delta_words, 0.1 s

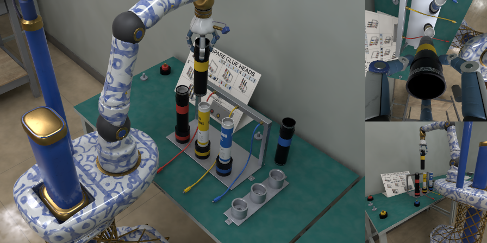R 66 888 1339, -1 100 -1, -88 -1 -48, 51, tips 0 -34 146, 29 17 146, -28 17 146. Base. Camera 2132, 0 68 73, 100 0 0

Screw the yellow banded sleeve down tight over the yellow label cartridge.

R right 3 down 1 near 19 ccw 7 close 15t500531486i463476476m537479477 B500500500
